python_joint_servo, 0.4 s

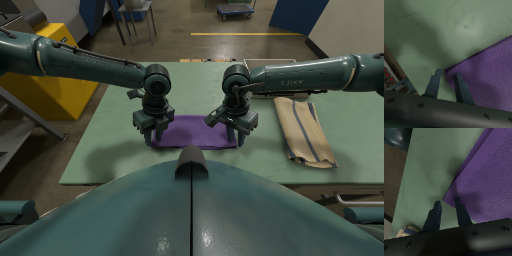R joints 91 34 -105 112 -86 90 -56, 351 -146 851, -20 -20 -96, 69 66 -28, 28. L joints 99 27 -114 110 100 -83 123, 352 128 852, -20 22 -95, 66 -69 -30, 28. Torso joints 349. Base. Head 0 54. Camera 103 0 1266, 58 0 -81, 0 -100 0
right.servo_j([1.581, 0.597, -1.825, 1.963, -1.496, 1.575, -0.976])
right.gripper.move(0.028)
left.servo_j([1.725, 0.478, -1.988, 1.924, 1.754, -1.456, 2.138])
left.gripper.move(0.028)
torso.move(0.349)
base.move(0.000, 0.000, 0.000)
head.move(-0.002, 0.949)

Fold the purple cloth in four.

right.servo_j([1.707, 0.864, -1.749, 2.265, -1.545, 1.476, -0.967])
left.servo_j([1.872, 0.750, -1.930, 2.221, 1.676, -1.347, 2.120])
